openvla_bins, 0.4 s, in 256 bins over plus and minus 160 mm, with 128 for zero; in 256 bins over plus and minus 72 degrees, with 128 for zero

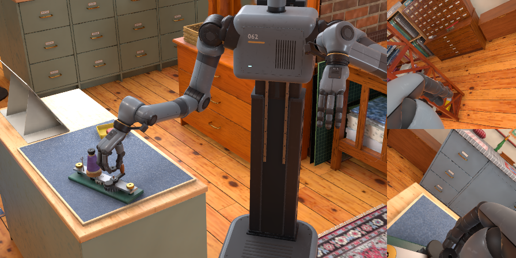R -285 135 1918, 3 89 45, -82 28 -49, 18, tips 17 28 124, 25 63 125, 6 63 125, -14 42 56. L 371 -42 1523, 4 89 45, 28 -45 85, 96, tips 17 13 122, 29 -106 123, 6 -107 125, -18 -107 121. Base. Camera 1094, -3 -89 -45

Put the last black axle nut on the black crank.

128 135 132 128 128 128 9 128 128 128 128 128 128 128 128 128 128 128 128 128 128 128 128 128 128 255 128 128 128 128 128 128 128 128 128 128 128 128 128 128 128
